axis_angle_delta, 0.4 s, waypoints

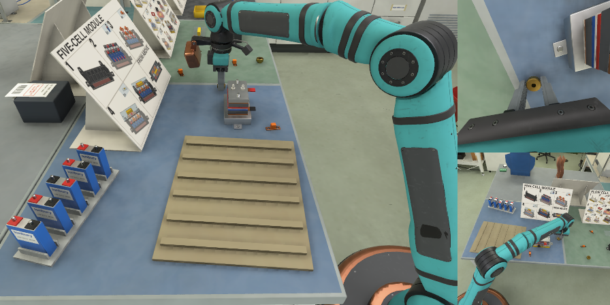R 533 -692 19, 0 0 -100, 17 98 0, 28. Base. Camera 645 271 541, -11 -75 -65, -99 13 2

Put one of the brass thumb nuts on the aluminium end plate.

position: 0.0 0.1 1.4; rotation: -0.05 -0.94 -0.32 0.3; gripper: 1.6
base: 0.1 0.1 0.0
